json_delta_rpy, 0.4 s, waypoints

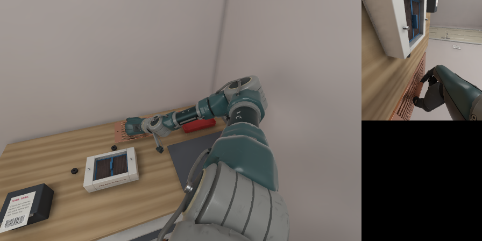R 528 -491 110, 55 -61 -57, 74 67 0, 25, tips 16 19 124, 15 72 125, 6 45 63, -10 43 56, -22 42 51. Base. Head -64 44. Camera 88 -80 692, 31 -65 -69, -90 -43 0

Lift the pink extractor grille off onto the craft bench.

{"arm": {"position": {"x": 1.6, "y": -47.2, "z": -57.9}, "rotation": {"roll": 0.2, "pitch": 0.1, "yaw": -0.4}, "grip": 0.10, "thumb": {"thumb_x": 0.5, "thumb_y": 17.0, "thumb_z": -3.9}, "index": {"index_x": 1.8, "index_y": -16.5, "index_z": -3.7}, "middle": {"middle_x": 0.0, "middle_y": -0.8, "middle_z": 0.5}, "ring": {"ring_x": -0.1, "ring_y": 0.2, "ring_z": -0.1}, "little": {"little_x": 0.7, "little_y": -0.8, "little_z": 0.7}}, "base": {"forward": 0.1, "left": 0.0, "turn_left": 0.0}}
